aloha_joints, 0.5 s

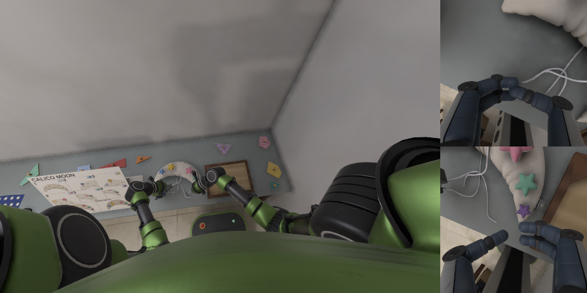R joints -39 -8 90 49 -65 84, 322 91 76, 13 22 -97, 43 -89 -15, 15, tips 0 -17 130, 12 16 131, -12 15 131. L joints 30 -15 90 40 -80 78, 337 292 28, 0 1 -100, 46 -89 -1, 0, tips 0 2 125, 12 -2 128, -12 -1 128. Torso joints 766. Base. Head -8 62. Camera 96 -8 993, 46 -7 -88, -14 -99 0
[0.532, -0.263, 1.576, 0.702, -1.405, 1.363, 0.00, 0.000, 0.002, 0.125, 0.012, -0.002, 0.128, -0.012, -0.001, 0.128, -0.688, -0.148, 1.566, 0.861, -1.130, 1.473, 0.12, 0.000, -0.017, 0.130, 0.012, 0.016, 0.131, -0.012, 0.015, 0.131, 0.766, 0.000, 0.000, 0.000, -0.139, 1.082]

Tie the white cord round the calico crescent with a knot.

[0.473, -0.261, 1.655, 0.697, -1.455, 1.433, 0.00, 0.000, -0.011, 0.116, 0.012, 0.009, 0.122, -0.012, 0.011, 0.121, -0.688, -0.148, 1.565, 0.861, -1.130, 1.472, 0.12, 0.000, -0.017, 0.130, 0.012, 0.016, 0.131, -0.012, 0.015, 0.131, 0.766, 0.000, 0.000, 0.000, -0.138, 1.082]
